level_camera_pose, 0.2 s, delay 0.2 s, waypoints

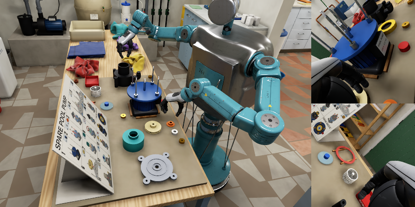R -137 521 1155, 0 100 0, -83 1 -55, 10, tips 15 29 124, 16 65 125, 6 43 74. L 125 637 806, 0 100 4, 90 1 -44, 44, tips 15 -19 125, 24 -79 126, 6 -79 126. Base. Camera 735, 4 59 81, 100 -7 0
R466630539500600500417501445010t500500500i500500500m500500500 L531659452500600504590501456044t500500500i500500500m500500500 B500500500

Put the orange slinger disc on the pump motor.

R466630539501600501417501445010 L533664451500600500586501449031t501494499i500508500m500508499
